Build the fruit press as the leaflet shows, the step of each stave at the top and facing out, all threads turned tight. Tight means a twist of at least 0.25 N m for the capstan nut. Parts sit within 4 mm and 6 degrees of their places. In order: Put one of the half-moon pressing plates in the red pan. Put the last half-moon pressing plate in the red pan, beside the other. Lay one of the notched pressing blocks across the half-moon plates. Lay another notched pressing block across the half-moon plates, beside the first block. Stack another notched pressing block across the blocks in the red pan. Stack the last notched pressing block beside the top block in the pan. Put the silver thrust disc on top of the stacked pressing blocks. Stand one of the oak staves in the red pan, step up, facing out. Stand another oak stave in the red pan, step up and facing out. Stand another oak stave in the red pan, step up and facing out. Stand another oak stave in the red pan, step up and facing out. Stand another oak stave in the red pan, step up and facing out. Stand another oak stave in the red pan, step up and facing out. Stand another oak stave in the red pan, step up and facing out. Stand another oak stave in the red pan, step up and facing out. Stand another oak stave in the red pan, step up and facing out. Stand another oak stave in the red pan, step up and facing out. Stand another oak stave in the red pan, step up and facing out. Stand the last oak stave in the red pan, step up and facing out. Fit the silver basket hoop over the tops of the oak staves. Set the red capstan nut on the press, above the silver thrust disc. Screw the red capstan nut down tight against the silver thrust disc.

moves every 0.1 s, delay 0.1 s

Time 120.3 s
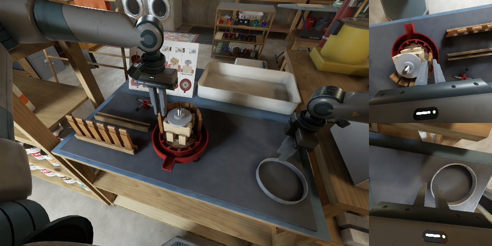C546 R593633333500600501471501404024e648540272 L476599358500600500404500529016e394520341 E517546

L499480499500502500500
L496472498500509500500
L491471496500517500500
L484474493500526500500
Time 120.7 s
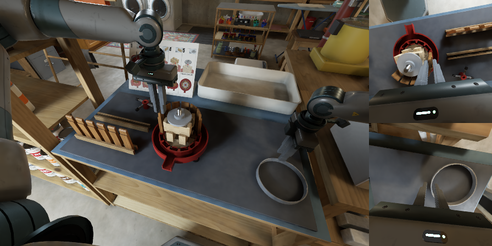C546 R593633333500600501471501404024e648540272 L476595358500600500405500532016e393518340 E517546

L476480490500532500500e477500487
L470487488500535500500e471504484
L465494487500537500500
L462503486500540500500
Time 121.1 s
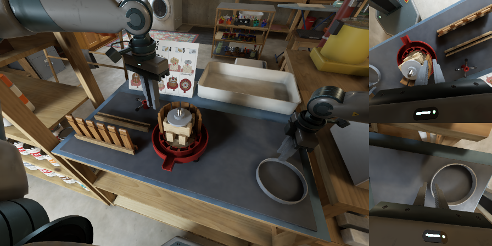C546 R593633333500600501471501404024e648540272 L470588356500600500419500558016e387518336 E517546

L460511486500543500500
L460518486500546500500
L460523486500548500513e465527479
L461527487500549501500e466526478
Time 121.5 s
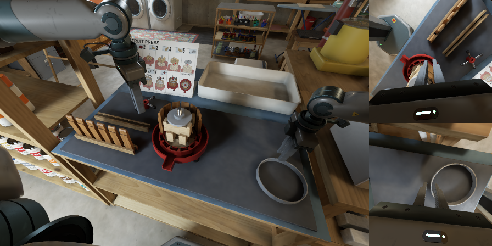C546 R593633333500600501471501404024e648540272 L458590352501600500452500588016e376524330 E517546

L463530486500549501500e469527478
L465530487500547501500e470525477
L468528488500543500500
L477521491500532500500
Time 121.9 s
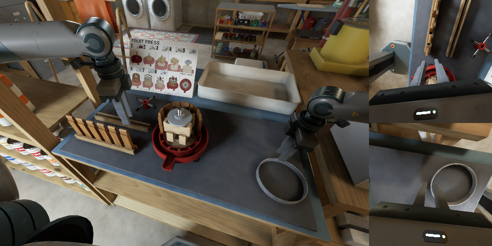C546 R593633333500600501471501404024e648540272 L447599348500600500501500600029e365533323 E517546

L486512493
hold
hold
hold
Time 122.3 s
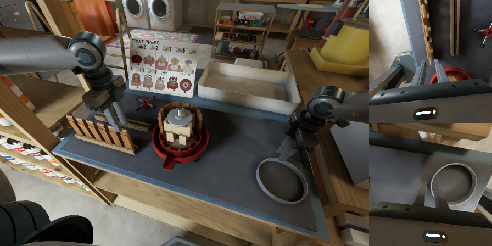C546 R593633333500600501471501404024e648540272 L441605346501600500528500596029e360537318 E517546

hold
L501506499
L501513500500501500500
L501519500
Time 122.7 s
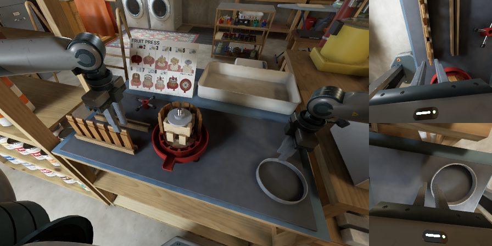C546 R593633333500600501471501404024e648540272 L441606346500600500529500596029e360537318 E517546

L500521500
L500515500
L500509499501500500471
hold
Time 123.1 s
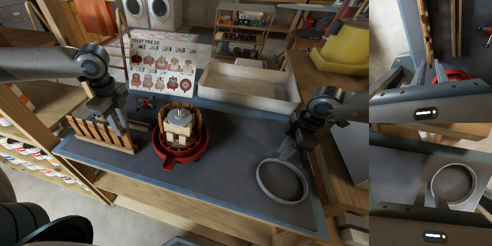C546 R593633333500600501471501404024e648540272 L441612346500600500530500595029e360540318 E517546

hold
hold
L500497499
L500488499
L501477499500501500500
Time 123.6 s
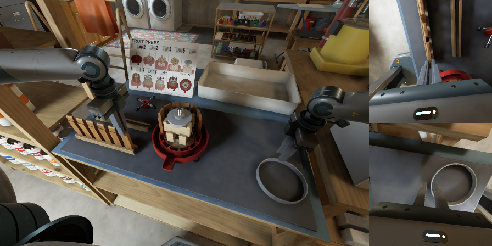C546 R593633333500600501471501404024e648540272 L441612346500600500530500595008e360540318 E517546

L503466499500506500500
L507460499500513501500
L517457499500524501500e516476513
L529457499500533501500
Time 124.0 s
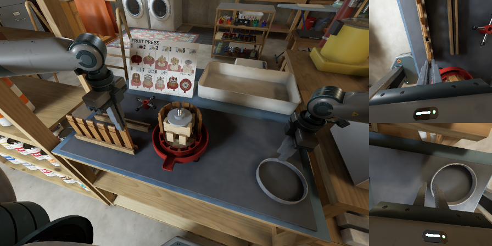C546 R593633333500600501471501404024e648540272 L441604346500600500534499594008e361537319 E517546

L543461499500541500500
L554467499500546500500
L562479499500548500500
L566489501500548500500e559482542
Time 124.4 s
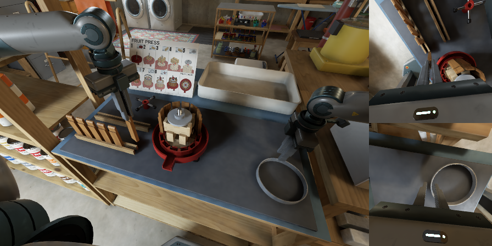C546 R593633333500600501471501404024e648540272 L454591346500600500572500569008e374527329 E517546

L562499503500544500500e557488538
L553504505500538499500e550494531
L536505503500526499500
hold
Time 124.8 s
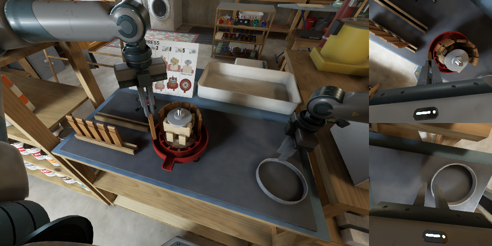C546 R593633333500600501471501404024e648540272 L471590347499600500594501534008e387524338 E517546

L507501500
hold
hold
hold
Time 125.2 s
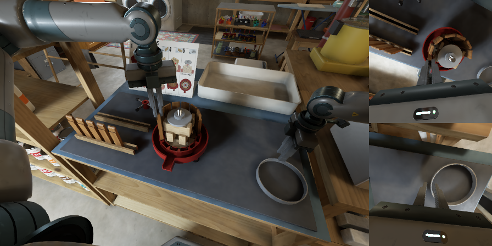C546 R593633333500600501471501404024e648540272 L476591348500600500598500522008e391524341 E517546

hold
L499501500
L499503501
L499505502
L499507501
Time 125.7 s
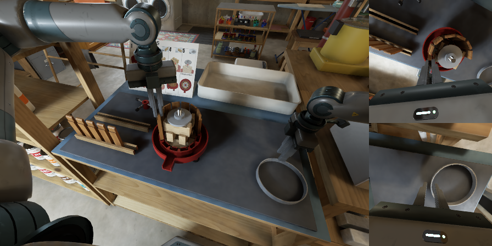C546 R593633333500600501471501404024e648540272 L476592348500600500598500522008e391525341 E517546

L500507500
L500507499
L500507499
L500507499
